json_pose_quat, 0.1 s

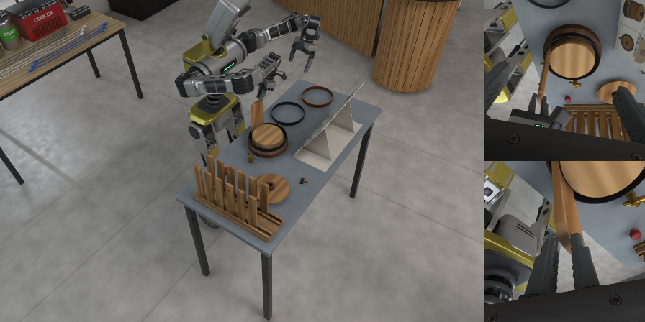R 242 68 261, -19 -28 -94, 88 -47 -4, 15. L 336 263 382, -11 -33 -94, 95 -31 0, 110. Base. Camera 1235 -1187 1499, -46 51 -73, 77 63 -6
{"right": {"position": [0.242, 0.068, 0.261], "rotation": [0.073, 0.844, 0.509, -0.156], "gripper": 0.015}, "left": {"position": [0.336, 0.263, 0.382], "rotation": [0.102, 0.797, 0.579, -0.141], "gripper": 0.110}, "base": [0.000, 0.000, 0.000]}

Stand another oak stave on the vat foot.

{"right": {"position": [0.256, 0.052, 0.289], "rotation": [0.076, 0.856, 0.489, -0.151]}, "left": {"rotation": [0.103, 0.797, 0.579, -0.140]}}
